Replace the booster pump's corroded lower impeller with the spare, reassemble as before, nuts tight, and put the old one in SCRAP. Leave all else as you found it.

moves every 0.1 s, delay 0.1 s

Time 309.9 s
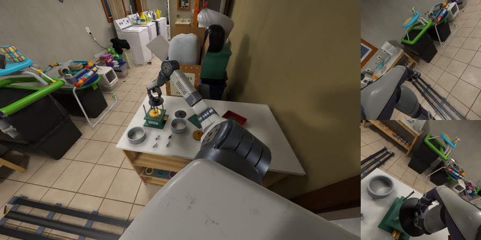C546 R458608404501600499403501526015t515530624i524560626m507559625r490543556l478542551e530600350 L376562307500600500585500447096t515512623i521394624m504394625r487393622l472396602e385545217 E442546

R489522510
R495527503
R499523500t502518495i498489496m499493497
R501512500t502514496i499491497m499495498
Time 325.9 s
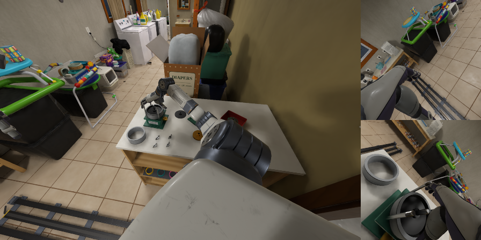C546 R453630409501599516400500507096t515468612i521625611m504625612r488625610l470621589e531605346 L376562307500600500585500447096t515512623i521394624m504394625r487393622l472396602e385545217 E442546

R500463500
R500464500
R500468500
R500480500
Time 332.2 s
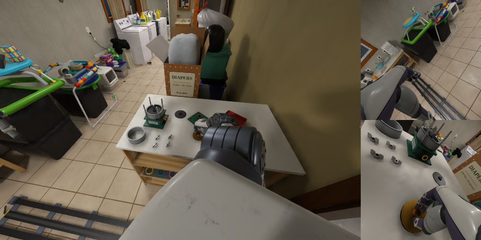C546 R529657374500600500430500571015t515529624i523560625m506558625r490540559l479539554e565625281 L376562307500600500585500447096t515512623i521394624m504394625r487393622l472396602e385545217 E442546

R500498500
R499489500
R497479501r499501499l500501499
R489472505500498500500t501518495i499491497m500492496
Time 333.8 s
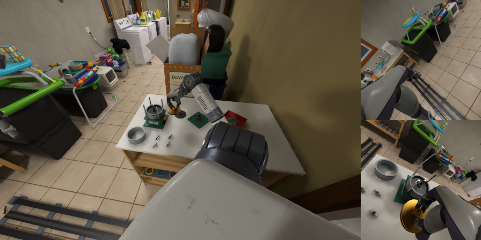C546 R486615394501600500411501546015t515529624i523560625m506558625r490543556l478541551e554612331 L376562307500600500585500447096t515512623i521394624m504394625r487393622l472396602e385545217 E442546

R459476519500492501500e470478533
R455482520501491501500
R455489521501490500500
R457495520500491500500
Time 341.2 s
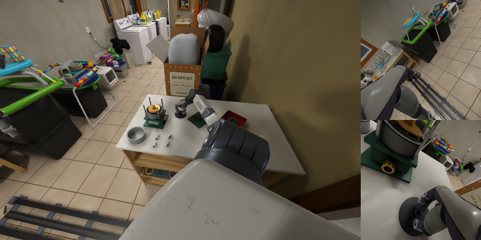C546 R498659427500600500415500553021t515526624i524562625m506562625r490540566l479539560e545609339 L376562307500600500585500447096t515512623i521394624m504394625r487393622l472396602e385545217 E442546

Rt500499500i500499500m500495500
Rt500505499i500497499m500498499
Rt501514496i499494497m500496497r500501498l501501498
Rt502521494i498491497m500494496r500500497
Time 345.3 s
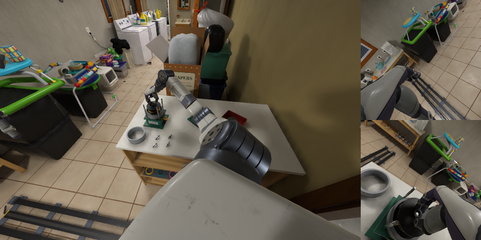C546 R452623410500600500403500523015t515529624i524560626m506559625r490542556l478542551e528601350 L376562307500600500585500447096t515512623i521394624m504394625r487393622l472396602e385545217 E442546

R500502500
hold
hold
R500501500t501509498i499494498m500497499
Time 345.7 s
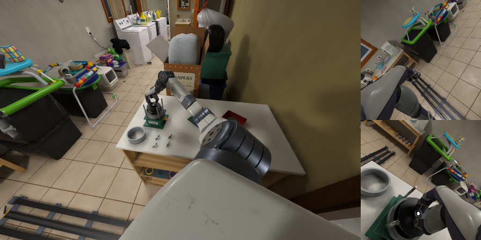C546 R452624410500600500403500523015t515529624i524560626m506559625r490542556l478542551e528601350 L376562307500600500585500447096t515512623i521394624m504394625r487393622l472396602e385545217 E442546

Rt500502500i500499500m500499500
Rt500499500i500502500m500501500
Rt500497500i500504500m500504500
Rt500494500i500509500m500509500r500500501l500500501
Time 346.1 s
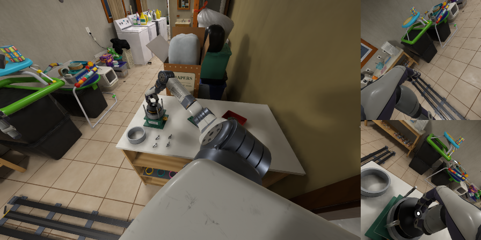C546 R452624410500600500403500523018t515527624i524561626m506560625r490542556l478542551e528601350 L376562307500600500585500447096t515512623i521394624m504394625r487393622l472396602e385545218 E442546

R500499500t500481500i500520500m500522500r500500503l500498504
R500489500t501468499i501532499m500529500r500499503l500499503
R500477500t501466498i499538497m500534500r500498506l501498505
R499467498t500479498i499524498m500524500l500500503
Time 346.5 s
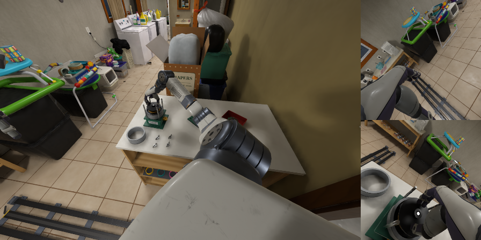C546 R452623410500600500403500523059t515508625i524583626m506582626r490542559l478540554e528601350 L376562307500600500585500447096t515512623i521394624m504394625r487393622l472396602e385545217 E442546

R497467495m500513499r500500504l500500503
R491476487501499499500t500499500i500499500r500500502
R485488478503497499500r500500502l501500502
R480497470504496499500
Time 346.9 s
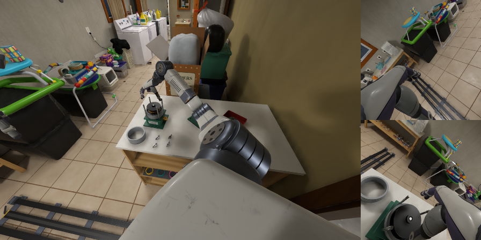C546 R451610407500600501403500523096t515487623i523606624m506606625r490541564l478540557e526597353 L376562307500600500585500447096t515512623i521394624m504394625r487393622l472396602e384545217 E442546

R478500467503496500500r500500501
R481504471502497500500r500500501l500499501
R485509478502498500500
R486520479502498500500
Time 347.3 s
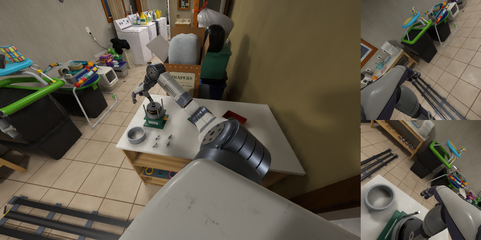C546 R442610395501600506402500517096t515488623i524605624m506606625r490540566l479540559e525600350 L376562307500600500585500447096t515512623i521394624m504394625r487393622l472396602e385545218 E442546

R484532476503497499500
R482540473503496499500
R481543472503496500500e497523479
R481545471503497500500
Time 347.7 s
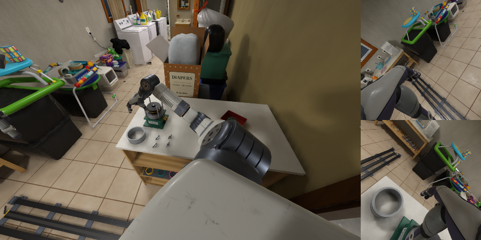C546 R435622385502599510401500513096t515488623i524605624m506606625r490540566l478539560e524607345 L376562307500600500585500447096t515512623i521394624m504394625r487393622l472396602e385545217 E442546

R482544472503497500500
R484538476503497500500
R487531480502498500500
R492517489501499500500
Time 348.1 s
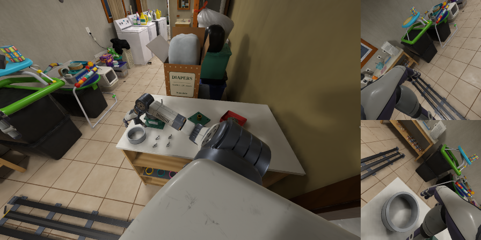C546 R428640374501599514400500509096t515488623i524605624m506606625r490540566l478539560e523616337 L376562307500600500585500447096t515512623i521394624m504394625r487393622l472396602e385545217 E442546

hold
hold
R501500500
Ri500501500
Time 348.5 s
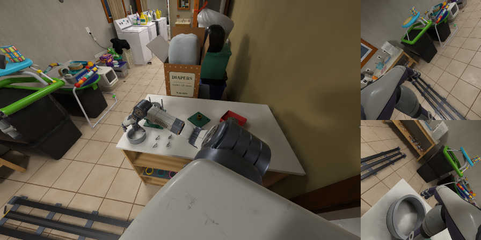C546 R426644371501599515400500508096t515488623i524605624m506606625r490540566l478539560e522617334 L376562307500600500585500447096t515512623i521394624m504394625r487393622l472396602e385545217 E442546

Rt500497499i500505499m500502500r500500501
Rt499489495i499512494m500509496r499501515l501499505
Rt498482489i498518488m499515490r496524541l499507529
Rt501481486i498518486m498515489r494564544l494541544
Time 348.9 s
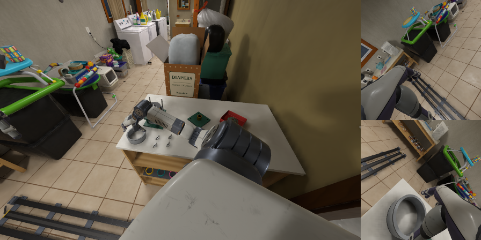C546 R426644371501599515400500508096t514480620i523613621m506612623r490540577l479538564e522617334 L376562307500600500585500447096t515512623i521394624m504394625r487393622l472396602e385545217 E442546

Rt503487489i498513489m498514489r496586518l489578522
Rt501494494i499506493m499510492r500564496l492575492
Rt498498497r503528489l496540482
Rt498499499r502508495l500514488
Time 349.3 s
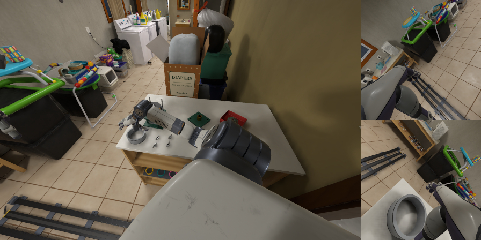C546 R426644371501599515400500508096t516464607i521629608m504629609r486627607l469617591e522617334 L376562307500600500585500447096t515512623i521394624m504394625r487393622l472396602e385545217 E442546

R500502500t500503503i500496504m500495504r501496504l502500501
R500511500t501504504r500496504l502498502
R500521500t500504504i500496504m500495504r500495504l502496504
R499524500t500504503i500494504m500495504r500495504l502495505
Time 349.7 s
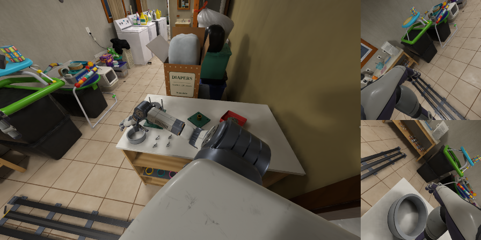C546 R426647371501599515400500508096t515467610i521626611m504625612r487626609l471620590e522618334 L376562307500600500585500447096t515512623i521394624m504394625r487393622l472396602e384545217 E442546

R499522500t500504503i500494505m500496504r500495504l501495505
R500518500i500495504m500496504r500495504l500494505
R500513500501500500500t500503502i500495504m500495504r500495504
R500507500t500503502i500494504m500494504r500495504l500495503
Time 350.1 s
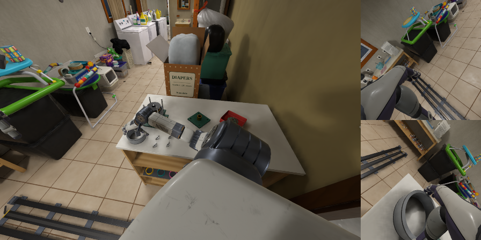C546 R426656371501599515400500508096t515472614i521619616m504620617r487620614l472612597e523620332 L376562307500600500585500447096t515512623i521394624m504394625r487393622l472396602e385545217 E442546

Rt500504503i500494504m500494504r500494504l500495503
Rt500504503i500499501m500494504r500494504l500495504
Rt500505502m500494503r500494503l500495504
Rt500505503m500494503r500493503
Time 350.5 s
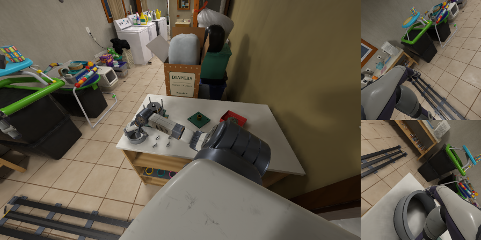C546 R426657371501599516400500508096t515477617i521615619m504612623r487612619l472606601e523620331 L376562307500600500585500447096t515512623i521394624m504394625r487393622l472396602e385545217 E442546

Rt500505502m500494502r500494502l500496502
Rt500503501i500495502m500499500r500497501l500501500
Rt500513504i500489504m500496500
Rt500522505i500485505m500492501
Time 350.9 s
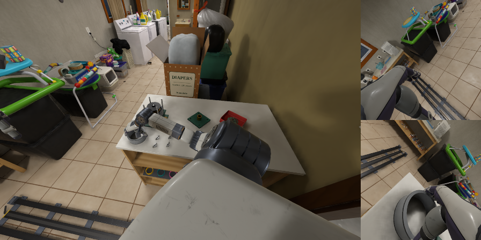C546 R426657371501599516400500508096t515481619i521614620m504610624r487606621l472603603e523620331 L376562307500600500585500447096t515512623i521394624m504394625r487393622l472396602e384545217 E442546

Rt500525505i500485505m500490501
Rt500522504i500484505m500488501r500495501
Rt499520504m500486502r500495501
Ri500483506r500494502
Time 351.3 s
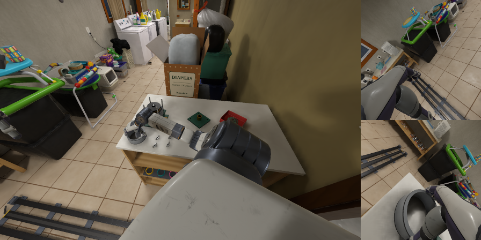C546 R426657371502599516400500508096t516486621i521614619m504611623r487607621l472604602e523620331 L376562307500600500585500447096t515512623i521394624m504394625r487393622l472396602e385545217 E442546

Rr501496501
R500499500
R500491500r501495501
R501479502t498520503
R503467505
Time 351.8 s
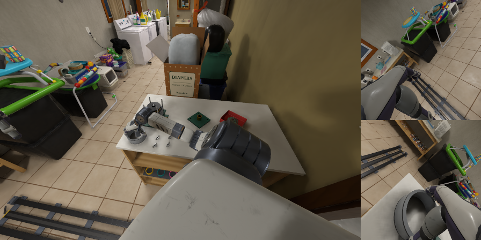C546 R426655371502599516400501508096t517485621i521614619m504611623r487606621l472604602e523620331 L376562307500600500585500447096t515512623i521394624m504394625r487393622l472396602e385545217 E442546

R505459507
R507454510t496518503i499481506
R509450513
R510450515e497484517
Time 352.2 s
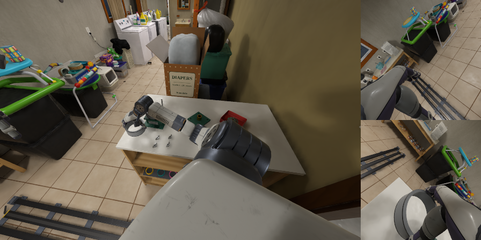C546 R428637374501599516400500508096t517486622i521614619m504612623r487607621l472604602e523615337 L376562307500600500585500447096t515512623i521394624m504394625r487393622l472396602e385545217 E442546

R511450515t495518503i500482506m501485502
R511451516
R513453518
R518462524
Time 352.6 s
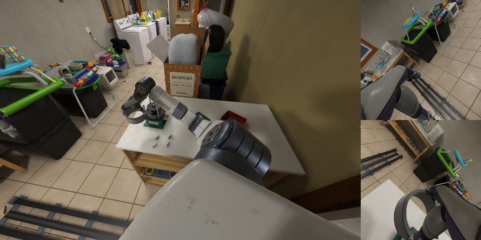C546 R433616381501599516400500508096t516485621i521614619m504612623r488607621l472604602e522608345 L376562307500600500585500447096t515512623i521394624m504394625r487393622l472396602e385545217 E442546

R523471532t495518503r501494502
R527484538
R529494541
R529499540
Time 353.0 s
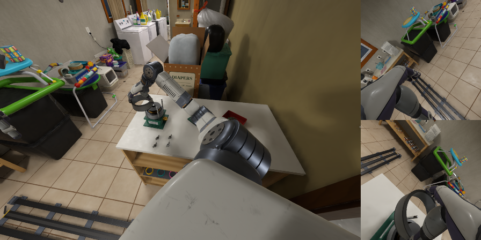C546 R443606395501599516400500508096t515485621i521614619m505612623r488607621l472604602e525599351 L376562307500600500585500447096t515512623i521394624m504394625r487393622l472396602e385545217 E442546

R525501535t496517502r501493502
R517507525
R510512514
R504510506
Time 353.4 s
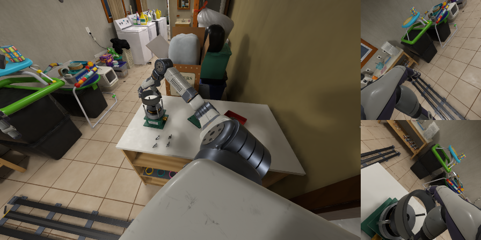C546 R452608408501599515400500508096t514486621i521614619m505612623r488607622l472604602e529595353 L376562307500600500585500447096t515512623i521394624m504394625r487393622l472396602e384545217 E442546

Rt497515502m500484502
hold
hold
hold
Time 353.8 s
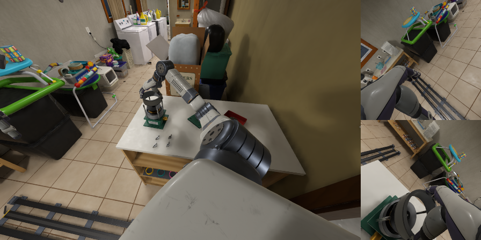C546 R453610409501599516400500508096t515486621i521614619m505612623r488607622l472604602e530596353 L376562307500600500585500447096t515512623i521394624m504394625r487393622l472396602e385545217 E442546

R500500499
R501502500
R501504500
R500505500
R500505499t497515502i499481506r500492502
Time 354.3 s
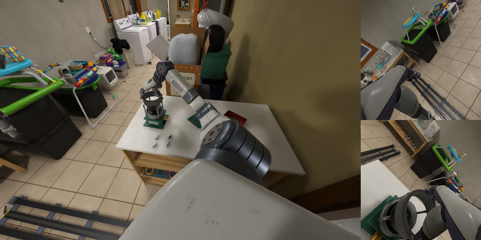C546 R453611409501599516400500508096t515486621i521614619m505612623r488607622l472604602e531596352 L376562307500600500585500447096t515512623i521394624m504394625r487393622l472396602e385545217 E442546

R500505499
R500505500
R500506500
R500506500
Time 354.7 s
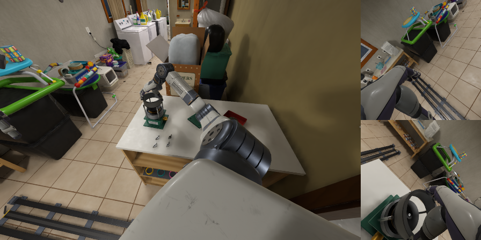C546 R453613409501599516400500508096t516485621i521614619m504612623r487607622l472604602e531597352 L376562307500600500585500447096t515512623i521394624m504394625r487393622l472396602e385545217 E442546

R500505500
R500504500
R500505500
R500505500
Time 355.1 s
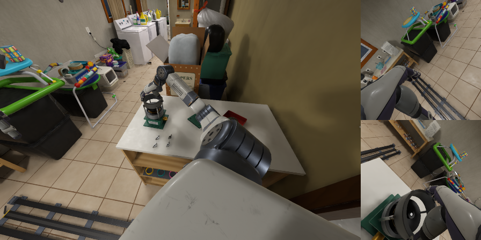C546 R453615409501599516400500508096t516485621i521614619m504612623r487607622l472604602e531598351 L376562307500600500585500447096t515512623i521394624m504394625r487393622l472396602e385545217 E442546

R501505500e498505497
R501505499e498505497
R500505499e500503498
Ri499480506m500483503r501491502
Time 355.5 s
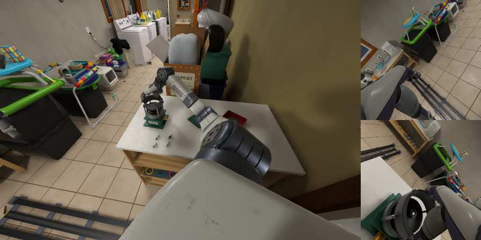C546 R453618409501599515400500508096t516485621i521614619m504612623r487607622l472604602e531600350 L376562307500600500585500447096t515512623i521394624m504394625r487393622l472396602e385545217 E442546

hold
R500499500
hold
R500502500
R500507500
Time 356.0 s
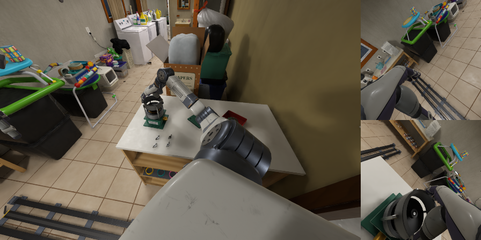C546 R453619409501599516400500508096t516485621i521613620m504611624r487606622l472604602e531600350 L376562307500600500585500447096t515512623i521394624m504394625r487393622l472396602e385545217 E442546

R500513500
R500517500
R500517500
R500513499
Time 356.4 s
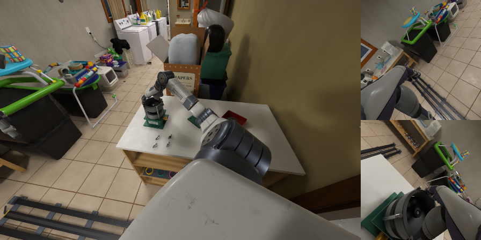C546 R453624409501599516400500508096t516485621i520613620m504611624r487606622l472604602e531602349 L376562307500600500585500447096t515512623i521394624m504394625r487393622l472396602e385545217 E442546

R500509499
Rt495516502i500481506m501483502r502492502
hold
hold
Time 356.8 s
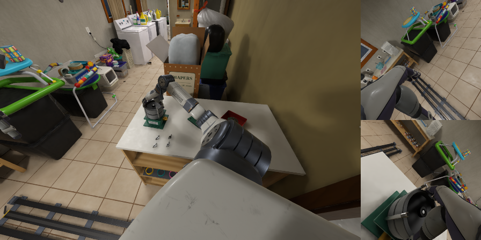C546 R453628409501599516400500508096t516485621i521613620m504611624r487606622l472604602e532603348 L376562307500600500585500447096t515512623i521394624m504394625r487393622l472396602e385545217 E442546

R500501501t497513502i499484505m500486502r501493502
Rt498505501i500494503m500494501r500497501
R500501500t500499500i500501500m500501500r500501500
Rt500497498i500502498m500503498r500503498l500503498
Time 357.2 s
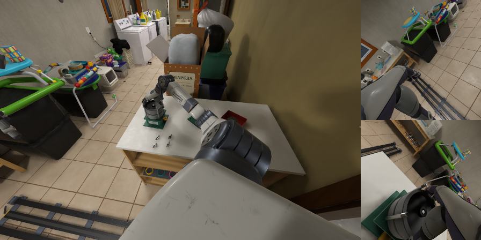C546 R453628409502599516400500508096t516484621i521615619m505612624r488607622l472604602e531603348 L376562307500600500585500447096t515512623i521394624m504394625r487393622l472396602e385545217 E442546

R500501500t500496497i500503497m500504497r500504497l500505497
R500500500t500491494i500512489m500515487r500518488l499514488
R500493500t501487492i500512491m500511491r500516489
R500485500t499490494i500504497m499507494
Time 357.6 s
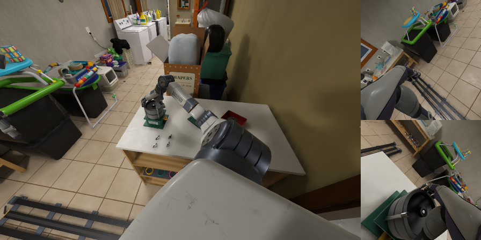C546 R453628409502599516400500508096t516476617i521624612m505623615r488619614l471614595e531603347 L376562307500600500585500447096t515512623i521394624m504394625r487393622l472396602e385545217 E442546

R500477500t499495496l500504496
R500472500r500501499l500504496
R500470500t499500499l499504496
R500472500l499504496
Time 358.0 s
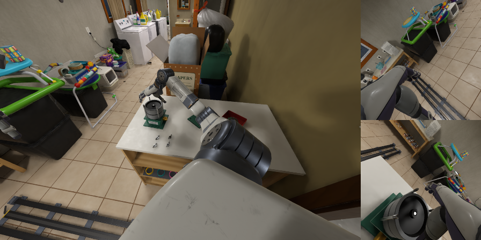C546 R453618409501599516400500508096t516468611i521625611m504626613r488625609l472618591e531600350 L376562307500600500585500447096t515512623i521394624m504394625r487393622l472396602e385545217 E442546

R500482500
hold
R500500500
hold
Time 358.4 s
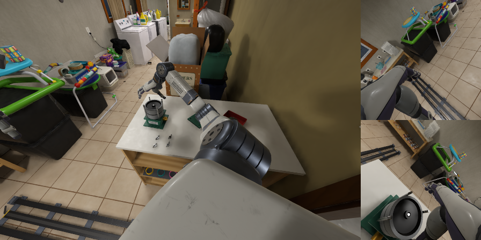C546 R453612409501599516400500508096t515468611i521625611m504626613r488626609l471621588e530597352 L376562307500600500585500447096t515512623i521394624m504394625r487393622l472396602e385545217 E442546

hold
Rt500502502i500497503m500499501r500499501
Rt501507506i501492507m501494504r499480506l500494506
Rt501513509i502487510m502487509r500435498l503463518
Rt498516509i502486509m502484510r502423472l507428503
Rt500512506i501488506m502487508r503445455l507429468
